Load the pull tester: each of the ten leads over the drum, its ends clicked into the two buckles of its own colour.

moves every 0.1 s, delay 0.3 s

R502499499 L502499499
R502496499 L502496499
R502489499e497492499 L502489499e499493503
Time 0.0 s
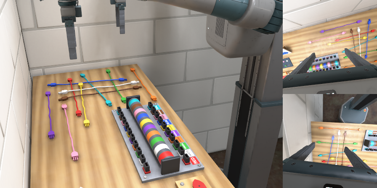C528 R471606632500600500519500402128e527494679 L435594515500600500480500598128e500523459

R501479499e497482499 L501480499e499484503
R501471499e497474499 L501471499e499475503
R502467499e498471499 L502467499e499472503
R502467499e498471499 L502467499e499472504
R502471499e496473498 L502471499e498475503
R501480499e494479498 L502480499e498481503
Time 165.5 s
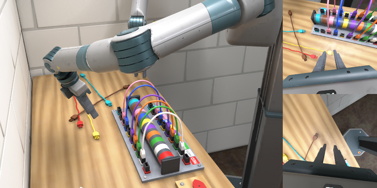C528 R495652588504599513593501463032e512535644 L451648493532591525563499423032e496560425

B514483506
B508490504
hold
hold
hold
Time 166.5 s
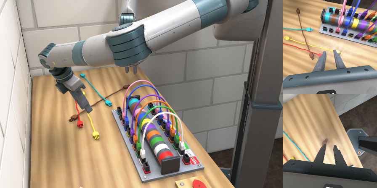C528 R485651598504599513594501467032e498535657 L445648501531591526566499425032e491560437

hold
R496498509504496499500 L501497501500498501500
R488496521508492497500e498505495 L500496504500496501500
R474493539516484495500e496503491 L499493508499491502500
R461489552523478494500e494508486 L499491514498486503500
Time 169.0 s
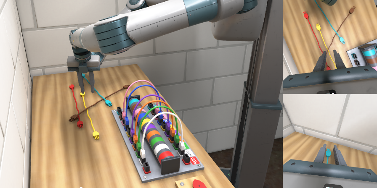C528 R414662640459550576588500548032e497576629 L439650542499597523600500504032e481559456

R500508500500499501500
R499517501500498501500
R500525501
R501524501
R502519501
R501512500
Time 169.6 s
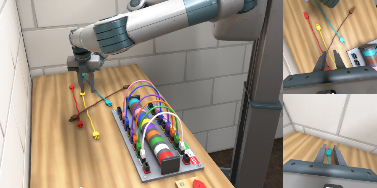C528 R414665640457550576587500549032e497578629 L439650542499597523600500504032e481559456

hold
hold
hold
hold
hold
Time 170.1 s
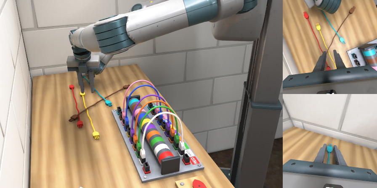C528 R414672640457549575587500549032e500584624 L439650542499597523600500504032e481559456

R502499501500500500468 L502498501
hold
L503497502
R502499501499500500500 L504498503
R502497501495500497500 L504500503497499500500
R502494500489500494500 L506503504493496499500
R502491499480500489500 L512504508484492498500
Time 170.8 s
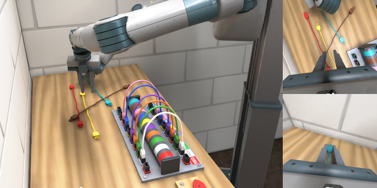C528 R414672640457549576587500549023e500584624 L439649542499597523600500504032e481559456

R503488498472500485500 L520504513476487497500
R505488496467500482500 L526503518469483496500
R506489493465500481500 L530503521465480494500
R506491490465500482500e503481529 L531505522463479492500e489503607
R506492489467500483500 L532506521463479490500
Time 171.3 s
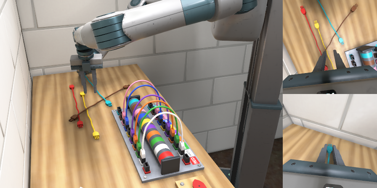C528 R414670640463565566587500549023e498577634 L442651544500600510599499511032e477558465

R505493489471500485500 L530510519465482489500
R505494490475500488500 L528514517470484489500
R505495492482500491500 L522518513478489491500
R505496494488500494500 L516519508485492494500
R504497495 L510516504
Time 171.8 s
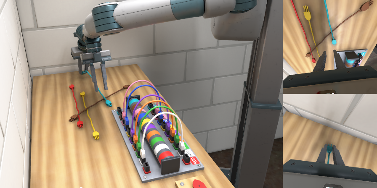C528 R416667637484594529587499549023e499569648 L454654553516592464592499539032e473560504

L505512500
L502506499499500500500
hold
hold
hold
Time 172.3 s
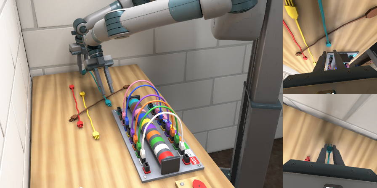C528 R417667635493599512587500549023e499569648 L459661557530580448587500549032e480570526

hold
hold
L501499498
R502498498 L501499497
R502497497 L501499496
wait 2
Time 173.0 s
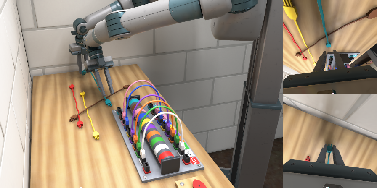C528 R417667635493599512587500549023e499569648 L460662557530580447587500549032e480571527

hold
R502499499499500500500
hold
L501502499
R502498499 L501510500501501501500
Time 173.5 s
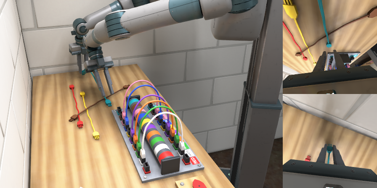C528 R417666634493599512587500549023e499569648 L459662556530580448587500549032e480571526

L500519501502502501500
L501524501
L501523500
L501517499
L501510499
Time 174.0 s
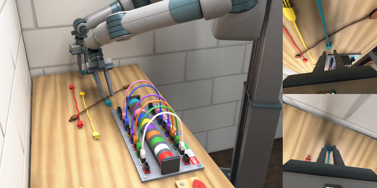C528 R417666634493599512587500549023e499569649 L459666557529581448588500548032e481573526

hold
hold
hold
hold
hold
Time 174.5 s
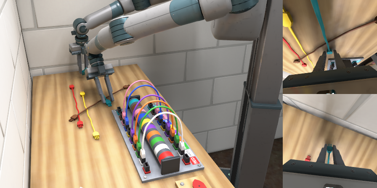C528 R417666634493599512587500549023e499569649 L459672557528581448588500548032e484577529

R502498499 L501499499500501500468
R502497499
R502496499
R502495499 L501498498
R503491495500501500500 L500490495501501501500
R506487490499502499500 L499481491503502502500e486482478
R510480479497505498500 L496472482507504504500e476470455
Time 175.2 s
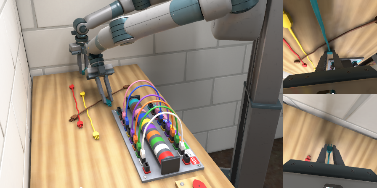C528 R417666634493599512587500549023e499569649 L459672557528581448588500547023e484577530

R515475469495507497500 L494467474511507505500e473463438
R518471461493509496500 L492464467514508505500e475461425
R522467451491512496500 L490461459518511506500e480459410
R526465441489514495500 L487459451522513506500e488458396
R530462432487516495500 L485457444525516507500
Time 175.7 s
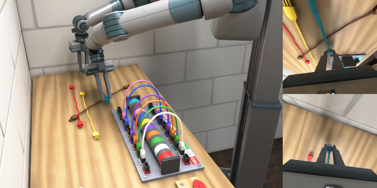C528 R419661629495599509589500545023e499566651 L458665553522585451590501543023e477569517

R533460427486518495500e499489503 L484456440528517506500
R535461424485519496500e500492504 L484457439529518505500
R537462423484520497500e501495505 L485458440530519504500
R541465423483523498500e504500509 L486461444531522503500
R544468426483525499500e506502512 L487464450531524501500
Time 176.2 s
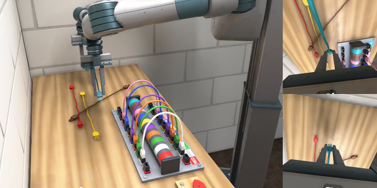C528 R429648607501600495596501527023e499561655 L452649534506597476597500525023e474552475

R549473431483528499500 L489468460531526499500
R552477437484529500500 L491474471529528498500
R554484446485531501500 L494481484526530496500
R555489455487531502500 L498487496523531495500
R556496464489532503500 L502493509519533493500
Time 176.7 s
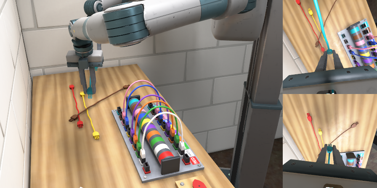C528 R446634576497597474600501495023e501559660 L447634512502598518600499494023e492546432

R556500471491533503500 L506498519517533493500
R559505476493534504500 L510504527514535492500e471519544
R561508478494536504500 L514508532512536492500
R566511477494538505500 L521512537510538490500
R570514476495540505500 L530516540509540490500
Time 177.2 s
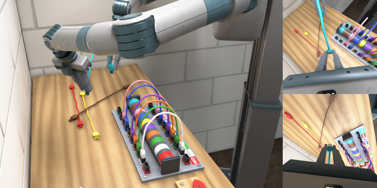C528 R467631559480591464588501453023e506567664 L445630509523587543588499453023e495553429

R571519473495538505500 L546521538507538491500
R568525472497534503500 L561526533504534493500e488524541
R556534476498527502500 L563535524502525496500e496524525
R543542481500519501500 L555543516501517498500e501524516
R526545489 L536545509501509499500
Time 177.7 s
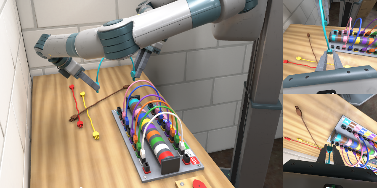C528 R493636549458587474553500415023e508589649 L454635524555576534552500415023e483562451

R513542495e517521494 L519541505
R505531499e511511504 L507531503500502500500
R502520501e506505505 L502520501
R502510501e503502504
Re501500502 L502503500
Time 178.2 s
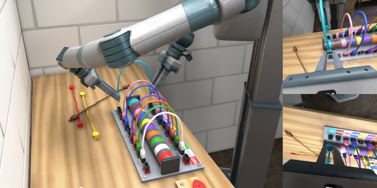C528 R510652542451586485530500405023e517609631 L473651531565573521530501405023e483571458

hold
hold
hold
hold
L501499501
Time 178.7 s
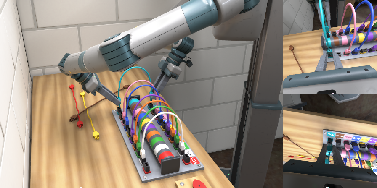C528 R510657542451586485530500405023e519611632 L473657531565573520529501404023e484574460

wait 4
R501500502 L501499503
R500500502
L502499503
hold
hold
hold
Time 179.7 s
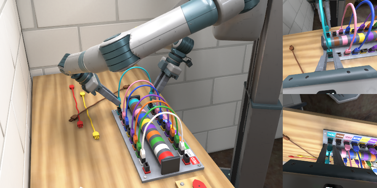C528 R510657542451586485530500405023e519610633 L473657531565573520529500404023e483574461

R501501501500501500500 L501500500499500502500
R501503501500501499500 L501502501
R501506501 L501504501499499502500
R501508501 L501506501
R501509501 L501508501499500501500
R501508501 L501508500
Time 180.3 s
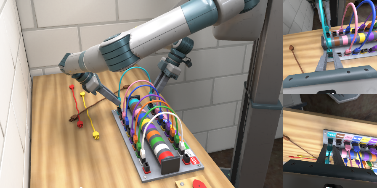C528 R510658543451586485529500404023e519611633 L473657531564574520529500404023e483574460

R501505501
L502503501
hold
hold
R502505501 L502505501
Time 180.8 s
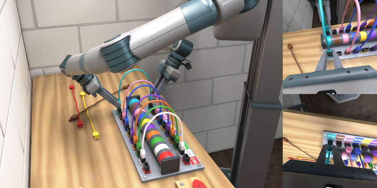C528 R509661542451586485529500404023e520612634 L473660531564575519529500404023e484575461

R502509501 L502509501
R502513502 L502512501
R502513502 L502512501
R502511502 L502511501
Re499499501
